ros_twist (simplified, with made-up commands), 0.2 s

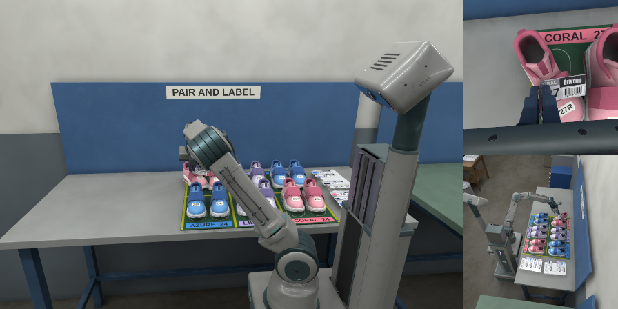R 362 -546 94, 9 -50 -86, -100 -6 -7, 4. Base. Camera 304 646 585, -9 -94 -34, -100 9 1

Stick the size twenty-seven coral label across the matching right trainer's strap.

twist: {linear: {x: 0.000, y: 0.000, z: 0.000}, angular: {x: 0.00, y: 0.00, z: 0.00}}
gripper: {position: 0.000}
cmd_vel: {linear: {x: 0.000, y: 0.000}, angular: {z: 0.00}}
